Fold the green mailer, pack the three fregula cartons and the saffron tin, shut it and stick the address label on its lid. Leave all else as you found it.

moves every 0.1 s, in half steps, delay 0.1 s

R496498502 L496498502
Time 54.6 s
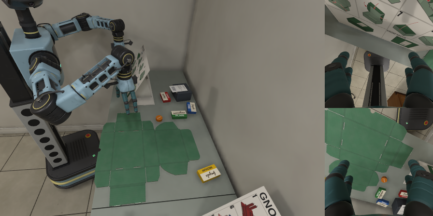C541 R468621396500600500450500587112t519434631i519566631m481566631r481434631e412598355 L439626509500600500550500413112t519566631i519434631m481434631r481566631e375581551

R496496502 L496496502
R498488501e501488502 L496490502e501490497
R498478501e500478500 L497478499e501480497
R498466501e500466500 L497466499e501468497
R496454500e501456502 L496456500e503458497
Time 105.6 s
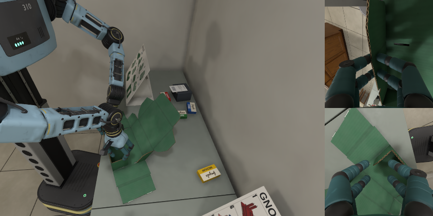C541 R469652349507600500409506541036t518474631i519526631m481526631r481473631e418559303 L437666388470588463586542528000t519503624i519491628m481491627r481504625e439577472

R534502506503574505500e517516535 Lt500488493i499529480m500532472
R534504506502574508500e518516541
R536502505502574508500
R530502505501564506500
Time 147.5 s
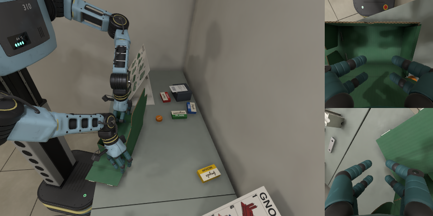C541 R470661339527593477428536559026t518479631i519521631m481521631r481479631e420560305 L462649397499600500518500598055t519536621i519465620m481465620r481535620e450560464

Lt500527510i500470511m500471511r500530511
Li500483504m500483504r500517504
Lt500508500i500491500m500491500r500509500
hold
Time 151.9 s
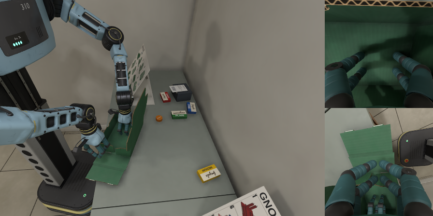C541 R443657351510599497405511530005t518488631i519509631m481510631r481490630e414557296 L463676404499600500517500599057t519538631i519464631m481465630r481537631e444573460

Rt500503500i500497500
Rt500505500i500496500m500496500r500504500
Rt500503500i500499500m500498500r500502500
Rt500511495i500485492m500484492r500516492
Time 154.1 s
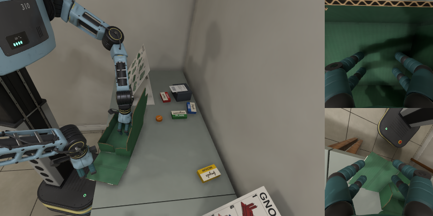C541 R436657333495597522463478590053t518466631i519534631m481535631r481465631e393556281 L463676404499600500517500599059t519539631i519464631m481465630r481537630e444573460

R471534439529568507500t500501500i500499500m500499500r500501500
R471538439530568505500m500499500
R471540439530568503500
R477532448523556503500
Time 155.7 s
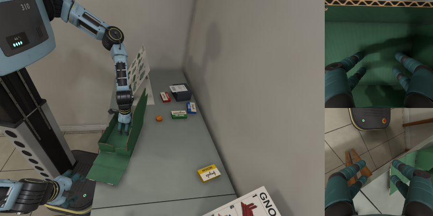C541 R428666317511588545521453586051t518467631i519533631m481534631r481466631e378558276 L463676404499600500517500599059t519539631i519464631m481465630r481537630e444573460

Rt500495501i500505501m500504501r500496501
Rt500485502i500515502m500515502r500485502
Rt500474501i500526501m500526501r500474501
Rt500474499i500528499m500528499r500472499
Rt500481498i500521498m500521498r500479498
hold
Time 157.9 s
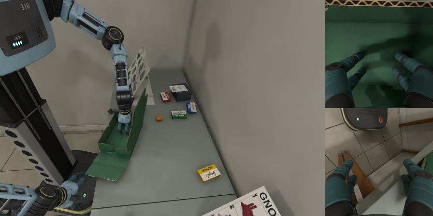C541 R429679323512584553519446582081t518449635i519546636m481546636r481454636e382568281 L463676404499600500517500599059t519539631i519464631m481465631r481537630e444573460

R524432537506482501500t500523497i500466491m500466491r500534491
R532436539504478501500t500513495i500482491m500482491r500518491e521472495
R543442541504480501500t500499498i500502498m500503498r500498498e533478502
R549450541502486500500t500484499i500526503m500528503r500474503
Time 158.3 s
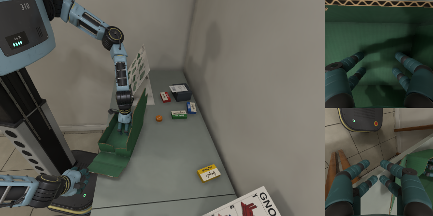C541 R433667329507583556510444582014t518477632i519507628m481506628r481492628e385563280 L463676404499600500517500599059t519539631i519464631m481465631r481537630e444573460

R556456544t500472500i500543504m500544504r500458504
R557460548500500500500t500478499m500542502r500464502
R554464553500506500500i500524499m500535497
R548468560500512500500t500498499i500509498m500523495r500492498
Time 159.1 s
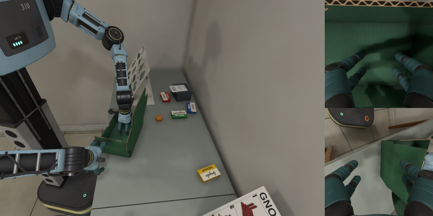C541 R448655348510582556514443581081t518452631i519549631m481557629r481452631e397560284 L463676404499600500517500599059t519539631i519464631m481465631r481537630e444573460

R509510553510502500500m500491502
R509514551510500498500t500501500i500500501m500497501r500500499
R510518547508500498500t500501500i500500501m500497500r500500499
R509524545506500499500t500504499i500497499m500496499r500503499
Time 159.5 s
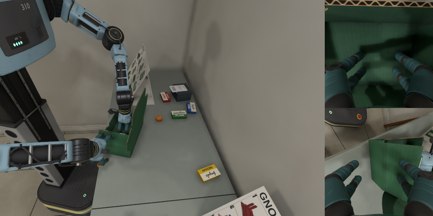C541 R450656357511579561515438577076t518454631i519546631m481546631r481454631e400564288 L463676404499600500517500599059t519539631i519464631m481465631r481537630e444573460

R509530543502500500500t500506500i500491500m500491500r500509500
R509532543496500501500t500514500i500480499m500480499r500521500
R506536542490500502500t500523496i500465492m500465494r500535493e544506538
R507536535484500502500t500531491i500453482m500453483r500546483e551496541
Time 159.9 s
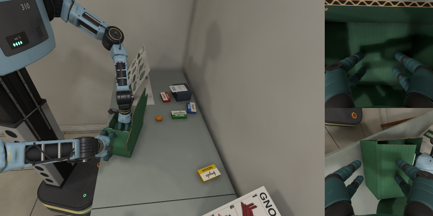C541 R451661365511578562515437577057t518463631i519536631m481536631r481466631e404568293 L463676404499600500517500599059t519539631i519464631m481465631r481537630e444573460

R505528521486500501500t500525490i500461481m500460482r500537482e541492531
Rt500510495i500482490m500480490r500523488e523496519
Rt500502499i500495497m500493497r500514494
Rt500497501i500499499m500498499r500507498
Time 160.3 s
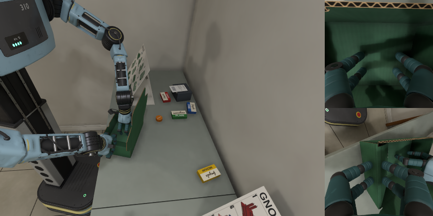C541 R452665366510582556516443581014t518482625i519512624m481512625r481483624e409566296 L463676404499600500517500599059t519540631i519465631m481466630r481538631e444573460

hold
Rt500497501i500501500m500501500r500504500
Rt500494502i500507502m500506502r500499502
Rt500490503i500513504m500513503r500493503
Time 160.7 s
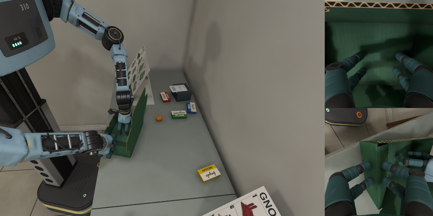C541 R452664367510582556516443581019t518478626i519513624m481514625r481481625e410566296 L463676404500600500517500599059t519540631i519465631m481466630r481538631e444573460

Rt500488503i500519504m500518504r500486504
Rt500489502i500516503m500516503r500487504
hold
Rt500497499i500505500m500505500r500497500
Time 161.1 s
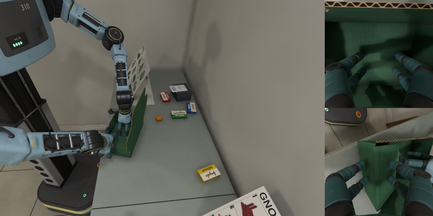C541 R452665368510582556515443581049t518465629i519531628m481531629r481468628e410567297 L463676404499600500517500599059t519539631i519464631m481465631r481537630e444573460

Rm500501499
hold
Ri500500499
Rr500501499
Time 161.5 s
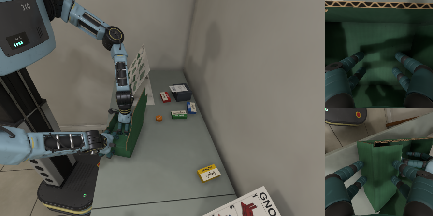C541 R452665368510582556515443581054t518464628i519534628m481534629r481466628e410567297 L463676404499600500517500599059t519539631i519464631m481465631r481537630e444573460

hold
Rt500500499m500500499
hold
Ri500500499
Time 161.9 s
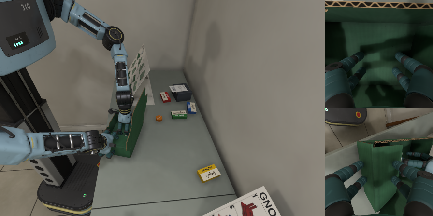C541 R452665368510582556515443581053t518464627i519533627m481534628r481467627e409567297 L463676404499600500517500599059t519539631i519464631m481465631r481537630e444573460

Rr500500499
Rr500501499
Rm500500499
Rt500500499
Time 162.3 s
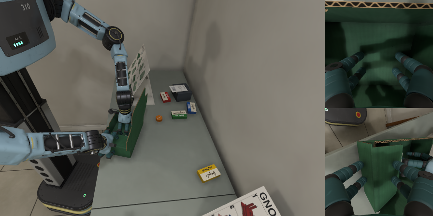C541 R452665368510582556515443581053t518464627i519533626m481534627r481467627e409567297 L463676404499600500517500599059t519539631i519464631m481465631r481537630e444573460

Ri500499499
Rr500500499
Rm500499500r500501499
Rt500501499m500499499
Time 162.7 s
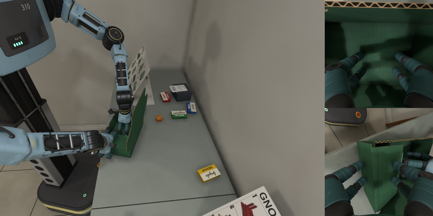C541 R452665368510582556515443581053t518464626i519533626m481533627r481467626e409567297 L463676404499600500517500599059t519539631i519464631m481465631r481537630e444573460

Ri500500499r500501499
hold
R500502502496500501500r500501499
R499510504484500504500r500501499
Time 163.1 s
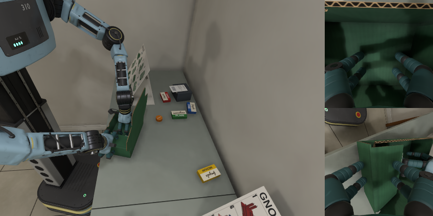C541 R452665368510582556515443581052t518465625i519533625m481533626r481467625e410567297 L463676404499600500517500599059t519539631i519464631m481465631r481537630e444573460

R499518506470500505500t500500499i500499499m500499499r500501499e549472539
R501524506463500507500e554476553
R503526503459500508500r500500499e544488553
R504526499456500507500i500500499r500500499e533502552
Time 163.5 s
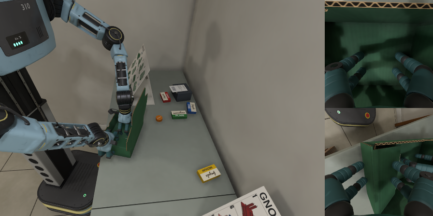C541 R452669369506592540517460590051t518465624i519532624m481533625r481468624e418563304 L463676404499600500517500599059t519539631i519464631m481465631r481537630e444573460

R503526497456500507500t500500499i500500499m500500499e525512550
R503524495456500507500e524514554
R505524497458500506500r500500499e520518557 L499514502m500495501
R506526499460500506500i500499499m500499499 L496500493t500506501i500491501m500490501r500508501
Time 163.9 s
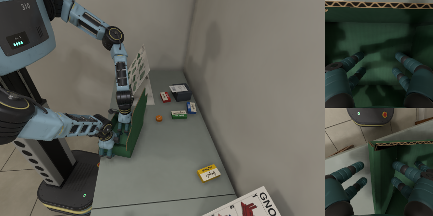C541 R452673367502599515518485597051t518465623i519533623m481533624r481468624e422565313 L463676404499600500517500599059t519539631i519464631m481465631r481537630e444573460

R506530499467500506500 L494478483t500514501i500484501m500482501r500516501
R504532499476500504500t500501499 L492440477t500517500i500479500m500478500r500521500e519466502
R500530498r500501499 L492402477t500514499
R495520497 L491384480t500508499
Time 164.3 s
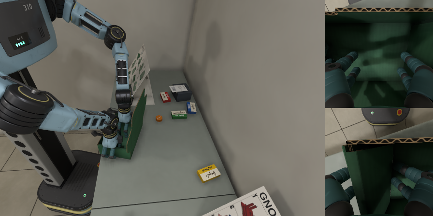C541 R454678367499600500518500598051t518466623i519533622m481532622r481467623e424569322 L463668401499600500517500599093t519555631i519446632m481446631r481554631e446569461

R492516494t500501499i500498499m500499500r500502498 L492376485502500500500t500503500
R494516491t500502499i500496499m500497500r500504498 L501368504501500498500m500498500
R494516491i500495498m500495499r500505498 L510360522501500496500r500501500e516420558
R493516489t500503498i500493498m500494499r500505498 L511354536499500494500e509416570
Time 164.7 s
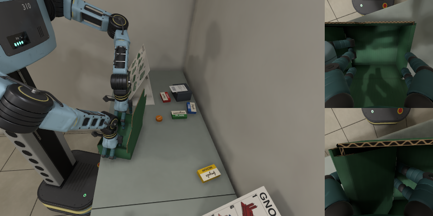C541 R453678367500600501518499598050t518467622i519533621m481533621r481469621e423569322 L463645401501600500517500599100t519558631i519442631m481442631r481558631e450557469

Rt500503498i500492498m500493499r500506498 L510350541500500492500e501418570
R493516489t500504498i500491498m500491499r500507497 L511350543500500492500e493420565
Rt500504498i500490497m500491498r500508497 L511350543500500492500
R493514489t500505498i500489497m500491498r500508496e492516502 L511352547500498492500
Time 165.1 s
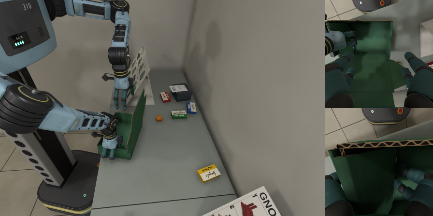C541 R453679367500600501519499598047t518469620i519532619m481530619r481470620e423569321 L465619408507600498517501599100t519558631i519442631m481442631r481558631e449543481

R493514489t500505498i500488497m500491498r500509496e492516502 L514362558500498490500
R494514491t500505498i500488497m500490498r500510496e493512504 L521396585500498484500
R494514491t500506498i500487497m500490498r500511496 L530430612499498478500
Ri500486497m500489498r500512496 L534454632498498474500
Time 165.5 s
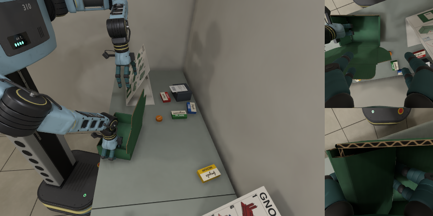C541 R453679366500600501518499598046t518469619i519531618m481529618r481471619e422570321 L469600422517599497516501599100t519558631i519442631m481442631r481558631e441534497

Rt500507497i500486496m500488497r500513495 L536460639497498472500
Ri500485496m500487497 L536448637497498472500
Rt500508497i500484495r500514494 L530440622498498474500
Rt500509497i500483495m500486496r500515494 L520452580
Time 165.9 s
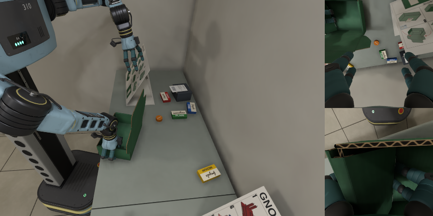C541 R453679366500600501518499598045t518469618i519531618m481529618r481471619e422570320 L476591446533594494515501599100t519558631i519442631m481442631r481558631e421535516

Ri500482495m500485496r500516494 L509476537
Rt501510497i500481494m500484495r500517493 L504492509
hold
Rt501511496i500481493m500484495r500518492
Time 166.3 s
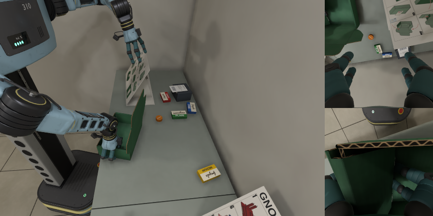C541 R453679365500600501518499598042t519471618i519529617m481526617r481472618e422571320 L477588451536593494515501599100t519558631i519442631m481442631r481558631e417535518

Ri500481493m500484495r500519492 L498498499
hold
Rt499511496i500481493m500484495r500520491 L497498497
L499498494
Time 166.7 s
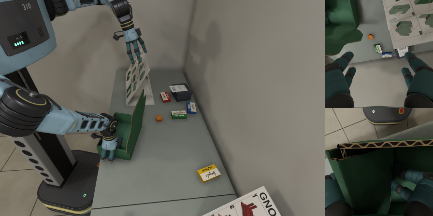C541 R453679365500600500518500598038t519472617i519526616m481523616r481473618e422571320 L477588451536593494514500599100t519558631i519442631m481442631r481558631e416535518

Rt499512495i500482493m500485494r500521490
hold
Rt500513495i500482493m500485494r500522489
hold
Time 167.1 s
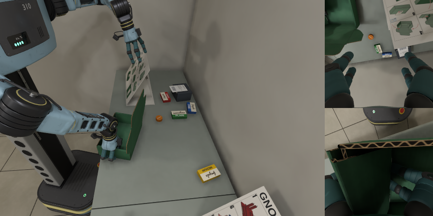C541 R453680365500600500518500598034t519473617i519523615m481521615r481475618e422571321 L477588450536593494514500599100t519558631i519442631m481442631r481558631e417535518

Ri500482492m500485494r500523488
Rt500513495i500482492m500485494
Rt500513494i500481492m500484494r500523487
R496508501500500500500
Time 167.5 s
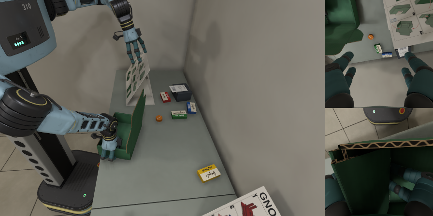C541 R453680365500600499518501598032t518474617i519522615m481519615r481476617e422571321 L477588450536593494514500599100t519558631i519442631m481442631r481558631e417535518

Rt500514494i500481491m500484493r500524486
hold
hold
L484542475501500506500
